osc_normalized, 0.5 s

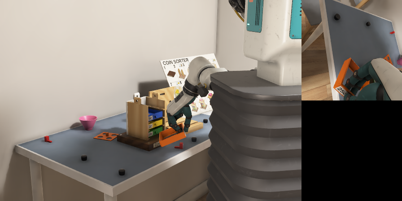R 164 -316 106, -27 -19 -95, 96 -15 -24, 0, tips 15 39 124, 24 53 125, 6 53 125, -10 43 56, -22 42 50. Base. Camera 465 873 516, -15 -96 -24, -99 16 -1

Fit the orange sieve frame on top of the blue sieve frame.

[-0.042, -0.099, 0.131, -0.140, -0.229, -0.491, 1.00, 0.000, 0.000, 0.000, 0.000, 0.000, 0.000, 0.000, 0.000, 0.000, 0.000, 0.000, 0.000, 0.000, 0.000, 0.000, 0.000, 0.000, 0.000]
